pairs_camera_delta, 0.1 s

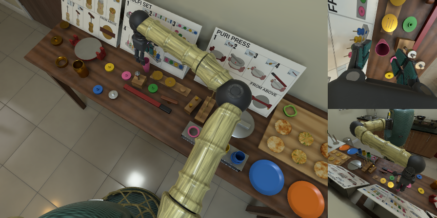R -96 -268 1092, 0 38 93, -54 78 -32, 64. Base. Camera 1043, -1 -38 -93

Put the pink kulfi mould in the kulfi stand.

position x=+1 y=+5 z=+11 grip=+1 | base forward=+0 left=+0 turn_left=+0.0
